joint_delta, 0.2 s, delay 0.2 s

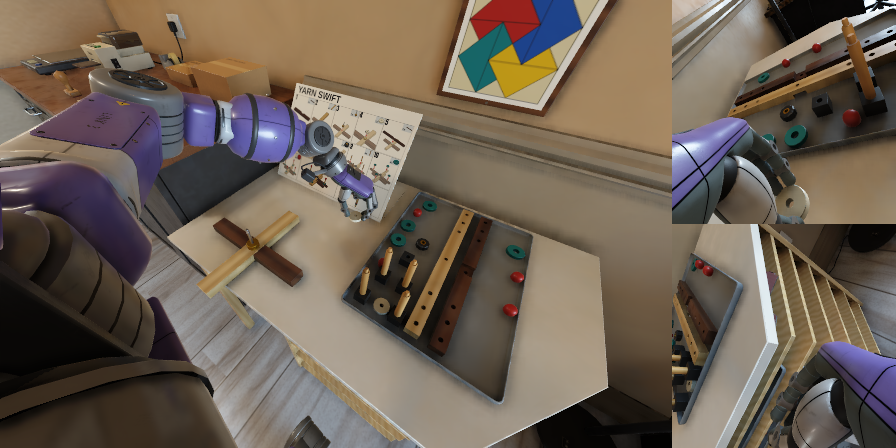R joints -32 37 -18 133 -146 5 -97, 172 -53 17, 23 96 -15, 70 -27 -66, 5, tips 15 37 124, 21 56 125, 4 56 125, -13 57 121. L joints 119 70 -109 85 124 -41 -59, 529 341 64, 0 0 -100, -60 80 0, 29, tips 15 -25 124, 24 -68 126, 6 -68 125, -10 -40 62. Torso joints 329. Base. Head 45 47. Camera 170 56 509, 48 48 -73, 71 -71 0

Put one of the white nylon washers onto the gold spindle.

Rt500500500i500500500m499500501r500500500 L570697498696323496738485t500495499i500502500m500503499r500500500
